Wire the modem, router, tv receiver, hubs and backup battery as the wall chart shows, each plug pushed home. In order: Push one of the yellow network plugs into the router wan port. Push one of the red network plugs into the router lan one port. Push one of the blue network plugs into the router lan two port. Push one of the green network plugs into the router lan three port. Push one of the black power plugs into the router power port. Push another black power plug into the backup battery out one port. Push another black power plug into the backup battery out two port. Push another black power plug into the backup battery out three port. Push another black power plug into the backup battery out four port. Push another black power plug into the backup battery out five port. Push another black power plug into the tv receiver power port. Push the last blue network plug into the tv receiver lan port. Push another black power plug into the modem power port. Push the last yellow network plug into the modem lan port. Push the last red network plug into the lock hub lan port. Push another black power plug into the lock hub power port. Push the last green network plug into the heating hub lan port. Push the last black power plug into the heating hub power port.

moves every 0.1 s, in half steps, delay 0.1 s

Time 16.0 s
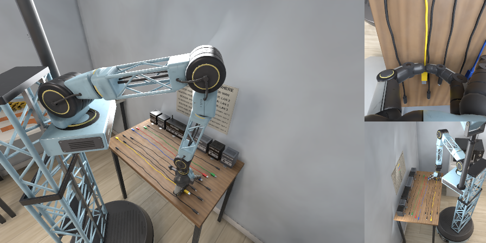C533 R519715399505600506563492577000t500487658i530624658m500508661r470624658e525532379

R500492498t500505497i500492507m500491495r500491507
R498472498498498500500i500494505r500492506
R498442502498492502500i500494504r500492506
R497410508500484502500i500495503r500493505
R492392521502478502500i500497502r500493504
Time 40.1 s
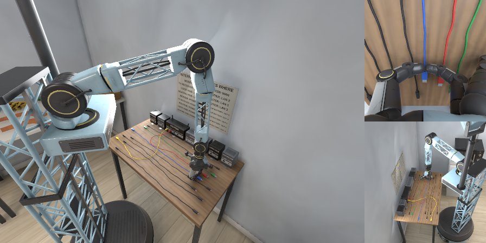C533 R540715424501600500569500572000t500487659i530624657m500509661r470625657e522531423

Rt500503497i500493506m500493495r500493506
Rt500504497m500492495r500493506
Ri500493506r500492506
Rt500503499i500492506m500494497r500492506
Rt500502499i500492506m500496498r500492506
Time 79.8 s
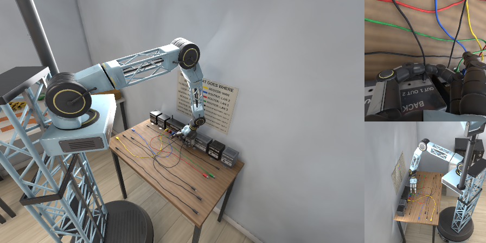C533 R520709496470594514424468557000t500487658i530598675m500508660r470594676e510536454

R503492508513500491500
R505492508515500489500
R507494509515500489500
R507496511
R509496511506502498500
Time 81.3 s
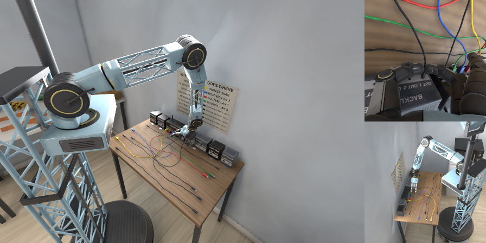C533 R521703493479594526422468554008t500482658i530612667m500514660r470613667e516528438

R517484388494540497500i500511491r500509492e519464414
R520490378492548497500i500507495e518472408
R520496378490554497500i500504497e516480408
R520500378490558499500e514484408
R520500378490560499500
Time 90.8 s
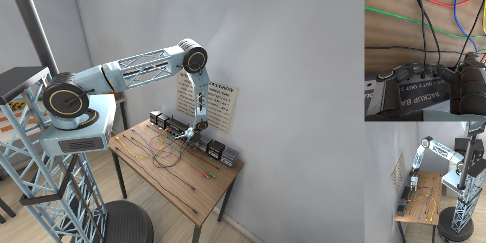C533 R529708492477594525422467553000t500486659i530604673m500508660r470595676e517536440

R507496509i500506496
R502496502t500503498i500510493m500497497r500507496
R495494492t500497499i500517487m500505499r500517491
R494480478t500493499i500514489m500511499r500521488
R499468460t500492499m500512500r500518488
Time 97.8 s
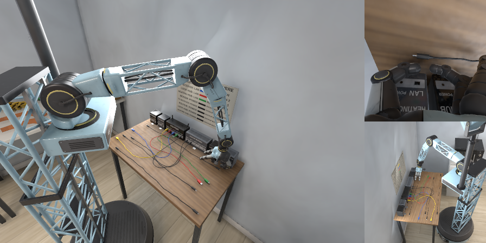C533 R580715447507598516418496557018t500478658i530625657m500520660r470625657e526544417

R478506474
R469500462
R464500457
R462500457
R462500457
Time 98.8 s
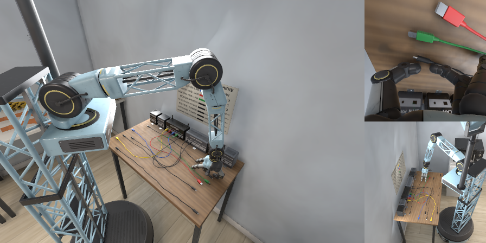C533 R564716429508598516418497557018t500478657i530625657m500520660r470625657e527538400

R498466496500508502500
R500468504498522502500
R498480502496538502500
R498486502496556504500
R498486500496568504500
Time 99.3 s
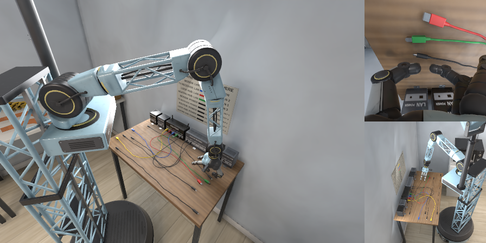C533 R563709428509599513437496577018t500478657i530625657m500520660r470625657e525530405

R496486500497572506500
R496486500497572506500
R498486498499572506500
R496486498499570506500
R494488497499570508500e480494572
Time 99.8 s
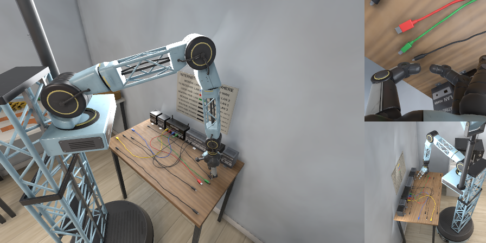C533 R562706427510599506493495600018t500478657i530625657m500520660r470625657e521527418

R494488499501570508500e478496572
R496488500500572506500e479498562
R496488498502572506500e481500556
R496488498502570506500e482500550
R494488499502566504500e483500542
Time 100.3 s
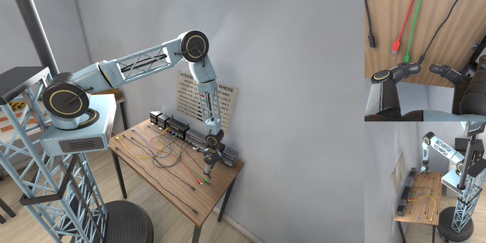C533 R561703426506600503556495583018t500478657i530625657m500520660r470625657e516525433

R494490499502556504500e487500531
R496492498504542502500e492498519
R498496498502522502500e495498510
hold
R500500500
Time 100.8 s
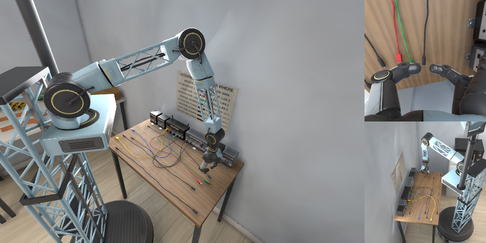C533 R559701426504600503583495555018t500478657i530625657m500520660r470625657e514525440

hold
hold
hold
R498520504
R497540508500498500500
R495556506498498500500
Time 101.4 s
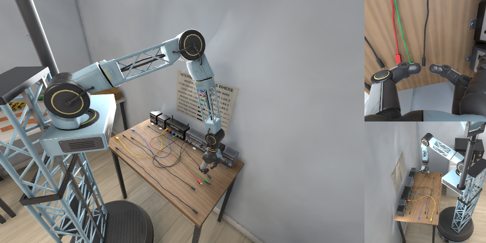C533 R559705427504600503583495556018t500478658i530625657m500520660r470625657e515528440

R497558506498498500500
R496548504
R500532502500498500500
R502516498
Re502506500
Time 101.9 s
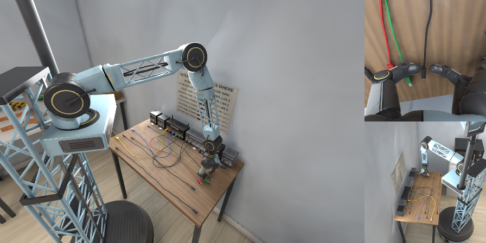C533 R559715428503600502582496557018t500478657i530625657m500520660r470625657e517538440

hold
Rt500501501m500498500
Rt500505501m500495500
Rt500505500m500495500
Rt500505500m500495500
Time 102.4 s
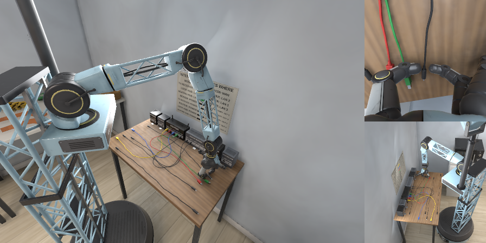C533 R559716428503600502582496557014t500480658i530625657m500517660r470625657e517538440

Rt500504500m500495500
Rt500503500m500495500
Rt500504500m500495500
Rt500504500m500495500
Rt500505500m500495500
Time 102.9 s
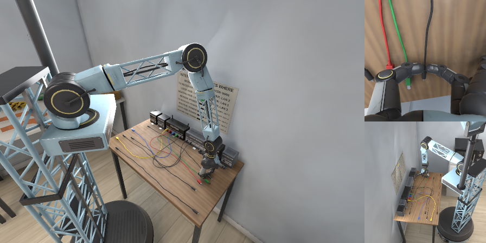C533 R559715428503600502582496557001t500485659i530625657m500510660r470625657e517538440

Rt500500499m500498499
Rt500503498i500498502m500495497r500498502
Rt500504497i500494505m500493496r500494505
Ri500493506r500493506
Ri500492506m500493497r500493506
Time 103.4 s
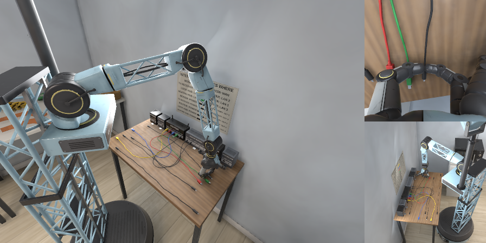C533 R559715428503600502582496557000t500487658i530620661m500508660r470620661e517538440

R500496500i500492506m500492496r500492506
R500480500500498500500t500505497i500492506r500492506
R500458500502492500500i500492505m500491495r500493505
R498434500504478498500i500492505r500492505
R496418502504460498500i500492505r500493504e489418463
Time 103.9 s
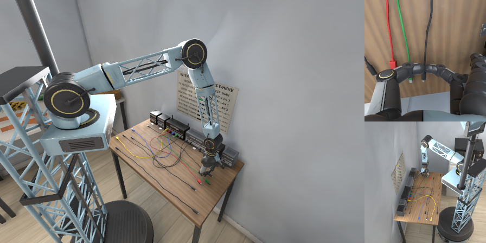C533 R559707428504600503577495563000t500487658i530608669m500508661r470610669e516530437

R489408511506444498500i500492505r500494504e482408457
R480406524508436497500i500492505r500494504e480408449
R469420537510432499500i500492504r500494503e478420456
R458438550510430499500r500498501e481440467
R451460560510430501500
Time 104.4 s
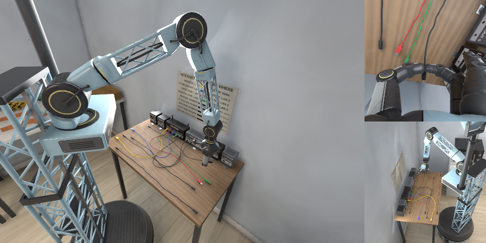C533 R554687434503599511536488593000t500487658i530598675m500508661r470601674e512511427

R447474567510432503500i500497501r500498501
R445488567508432503500
R445500569508432505500r500498501
R445520569509430507500r500498501
R449542566509430507500e516546525
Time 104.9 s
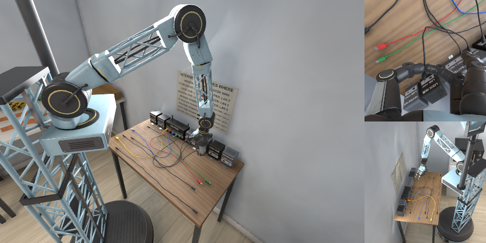C533 R539683452492598518474481595000t500487658i530594676m500508661r470599675e510505425

R453560562509432507500e521566534
R455570560507436507500e520574543
R462568551504446506500e516572543
R469562543504458504500e511566539
R474548530502476504500
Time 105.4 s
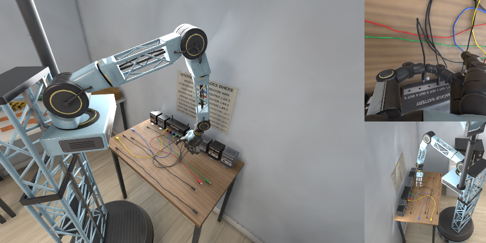C533 R527699467476596514428473564000t500487658i530594676m500508661r470598675e514521434

R482534522
R491516511
hold
hold
hold
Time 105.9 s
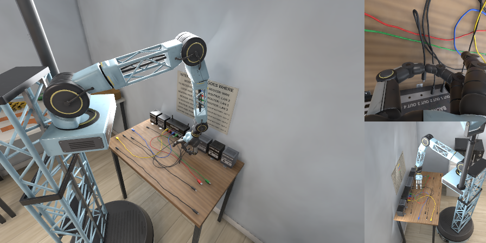C533 R524705471474596512424472559000t500487658i530594676m500508661r470598675e515528439

R500500500
hold
R500500500
hold
hold
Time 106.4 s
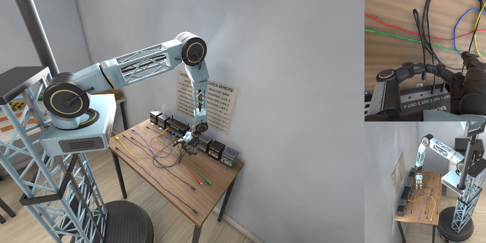C533 R524705471474596512424472559000t500487658i530594676m500508661r470598675e515528439

R502500502
R515500515
R529500532502498498500
R538504543
R540506547500498500500
R533510539
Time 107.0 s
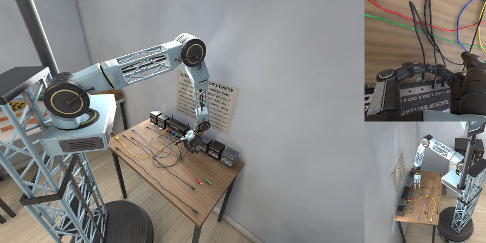C533 R529705477475596513424472558000t500487658i530594676m500508661r470598675e515531442

R523510530500500498500
R510510519
R505508514
R505506508e497508510
R506500505502500498500
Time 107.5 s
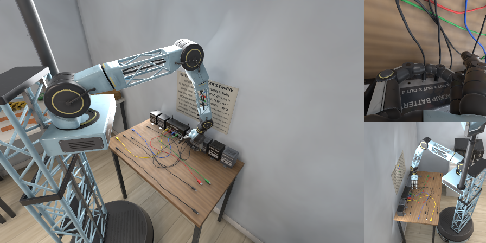C533 R535708484475596512423472558000t500487658i530594676m500508661r470598675e514536447

R504496506508498495500
R505494508511498491500
R505494508515498489500
R507494511515498489500
R509494511
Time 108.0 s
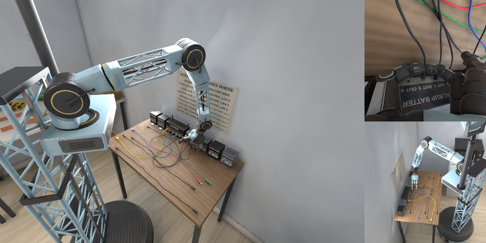C533 R535708485480596519421473555000t500486659i530594676m500508661r470598675e516535442

R511496513
R511496515
R509496513
hold
R509496511
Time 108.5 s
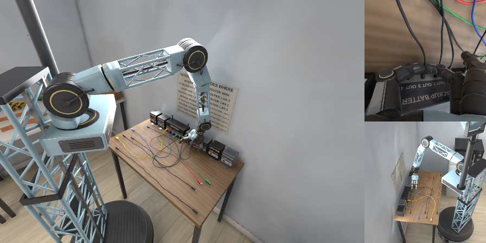C533 R536708486482596522420473554000t500486659i530594676m500508661r470598675e517535439

hold
hold
R500496502t500505497i500503499m500493496r500502499
R493492493t500500498i500514493m500501498r500512493
R485480483t500494499i500521488m500509499r500516490
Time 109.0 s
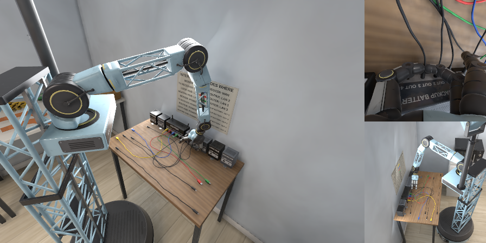C533 R536707486482596522420473554000t500486659i530598675m500508660r470601674e517534438

R472466474500498500500t500492500i500516490m500512500r500522485
R440462477500488498500t500492500i500516489m500511501r500518486
R402472484498478498500t500495500i500513490
R379484494496470498500m500502500e473460532
R373492498496464496500r500505496e466470553
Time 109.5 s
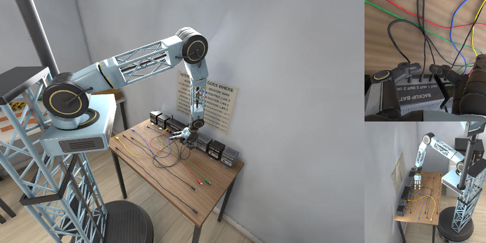C533 R520700481481596519415474545018t500478658i530622659m500520660r470621660e515525435

R374498500496462496500i500502498r500503497e461478565
R372500501496460496500r500504496
R372500503496458496500t500501500r500501499
R372500501496456494500t500501500i500503497
R374500502496456494500
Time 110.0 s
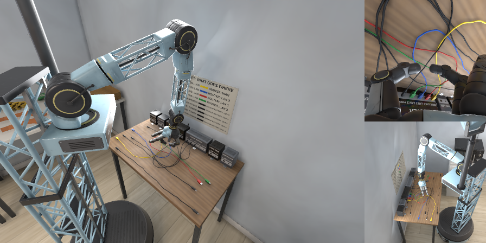C533 R483700481481598508402480508018t500478658i530623659m500520660r470625657e502518456

R378500502496456494500
R386500501496456494500
R390500501498460494500
R394500501500462494500
R398500500500464494500
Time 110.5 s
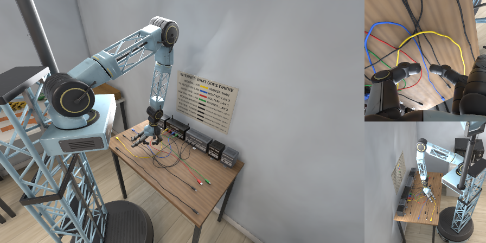C533 R452700481485599500405486471018t500478658i530622659m500520660r470625657e480517481

R402500502500464494500
R404500500500466494500
R404500500500468494500
R404500500500470496500
R404500500500472496500e380504550
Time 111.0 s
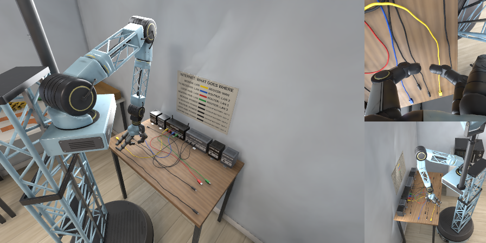C533 R426700481491600496418490443018t500478658i530622659m500520660r470625657e449518500

R406500500502472496500e377504542
R406500500502472496500e369500537
R402500500502474496500e364504527
R408500502502478496500
R426500500502482498500
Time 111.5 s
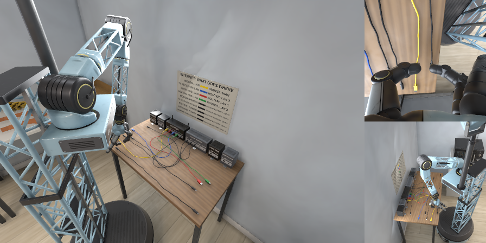C533 R403701481495600496432494426018t500478658i530622659m500520660r470625657e422519507

R452498500502488498500e418498503
R478500500e454498502
Re486500501
hold
hold
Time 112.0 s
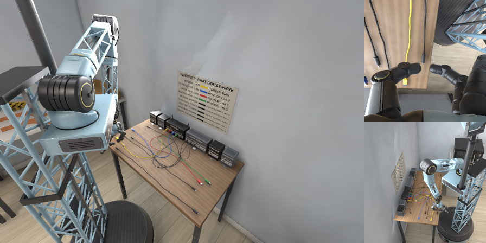C533 R395701481497600496438495422018t500478658i530622659m500520660r470625657e404518509

hold
R507518493
R515538487500504500500
R517554485
R513558489500504498500
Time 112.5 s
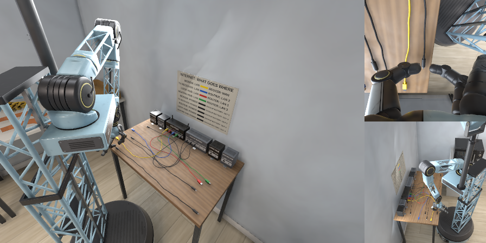C533 R397708479497600496436495423018t500478658i530622659m500520660r470625657e407527511

R507550493502504498500
R502534498
R502516500
hold
hold
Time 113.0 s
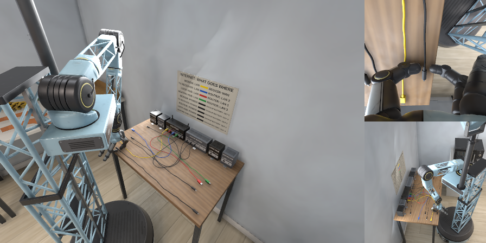C533 R398716479498600497435496424018t500478658i530622659m500520660r470625657e407536514

Rt500502500i500502498m500498500
Rt500505500m500495500
hold
Rt500504500m500495500
Rt500504500m500495500
Rm500495500
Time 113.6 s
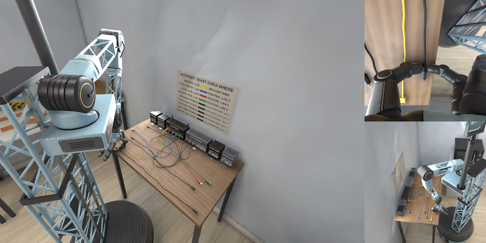C533 R398715479498600497435496424007t500483658i530621660m500514660r470625657e407535514

Rt500504500m500495500
Rt500504500m500495500
Rt500504500m500496500
Rt500500499m500499500
Rt500501498i500502498m500497497r500498501
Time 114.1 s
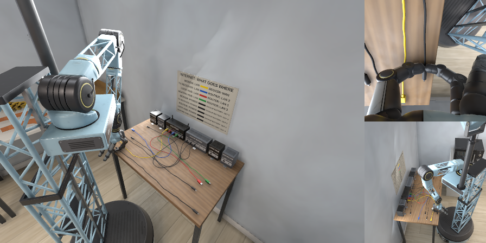C533 R398715479498600497435496424000t500487659i530621660m500509661r470625657e407535514

Rt500502498i500499500m500495496r500494505
Ri500497502r500493506
R500496500t500503498i500497503m500495497r500493506
R500478500t500504498i500497502m500494497r500492506
R500452500498504500500i500498502m500493497r500492506
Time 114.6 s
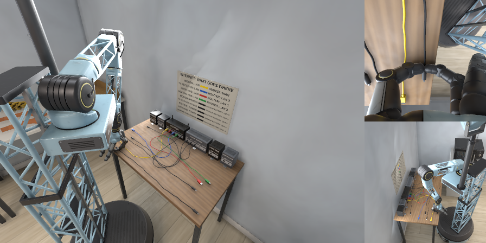C533 R398714479498600497435496424000t500487657i530615665m500508660r470616664e407533513

R504422498498512502500i500496503m500493496r500492505
R512400497496520502500t500504498i500492505r500492505e545390460
R536394495496526504500t500505498i500494504m500492496r500492505e572384448
R558400493494530504500r500492505e591390438
R586426491494532504500i500495503r500492505e607418441
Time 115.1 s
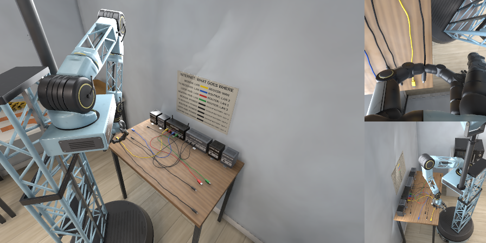C533 R405689478495600495422493438000t500487658i530607670m500508660r470604672e420507502

R603454489494532504500e618448446
R605478487494530504500e622474452
R597488488496528504500e620486450
R590492491496528504500t500505497i500498501r500499500e614492446
R588494491496528504500e610494443
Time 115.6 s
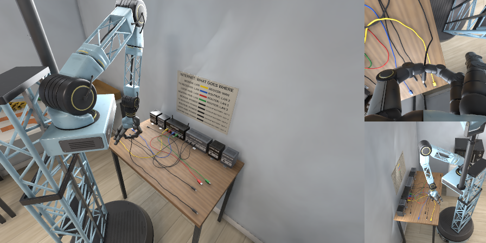C533 R428682476490599494410488459000t500487658i530603673m500508660r470599675e445499491

R587498489497528506500e605498439
R587500489499528506500i500498501r500497501
R595500488496530504500
R599500488498530504500e598502420
R595500488498530506500e590504420
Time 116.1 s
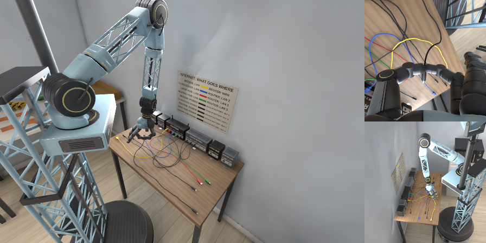C533 R454682473483598495403482486000t500487658i530600674m500508660r470595676e477499470

R596500490499532506500e585506417
R603500489500534506500e579508413
R615500486501536508500
R621500486501538508500
R623504486501538508500
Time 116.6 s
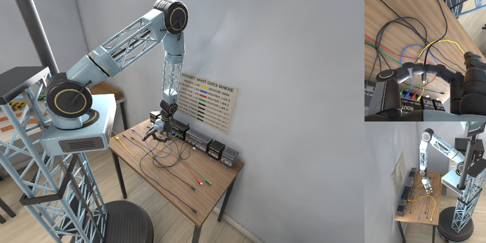C533 R482682470476597501405476518000t500487658i530600674m500508660r470595676e498501447

R621512484500536506500
R619524486502534506500e556542431
R615536486502534506500
R609552487502532506500
R601564488502528504500
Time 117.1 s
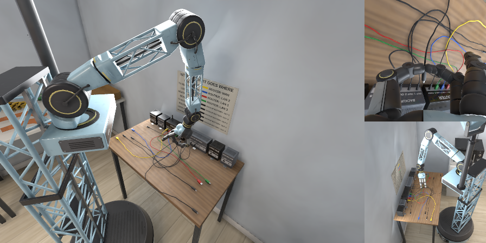C533 R514689467471595510417470546000t500487658i530600674m500508660r470595676e513514429

R587570489502524504500
R572566492502520502500
R552554494502512500500
R534536495502506498500
R516518499
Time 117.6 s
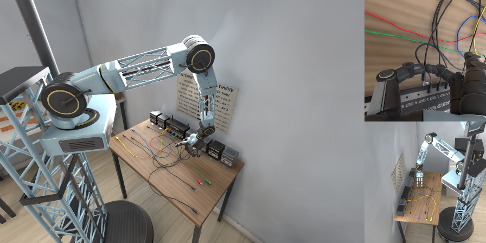C533 R530704465470594515425466557000t500487658i530600674m500508660r470595676e521530423

hold
hold
hold
hold
hold
hold
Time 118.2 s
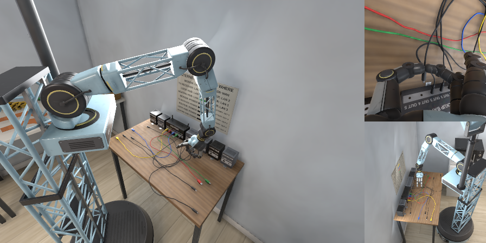C533 R531705464471594516425467558000t500487658i530600674m500508660r470595676e522532422

R515500515498498500500e496506522
R531502532498496500500e495516535
R540504545498496502500e495526541
R540508547498496502500
R533510537498496500500
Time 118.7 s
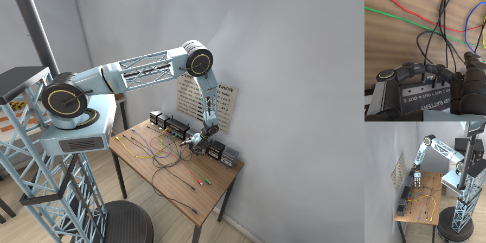C533 R538706471469594514424467556000t500487658i530600674m500508660r470595676e521535427

R521510530
R512510519
R505508512
R505506508
R504502506502500498500
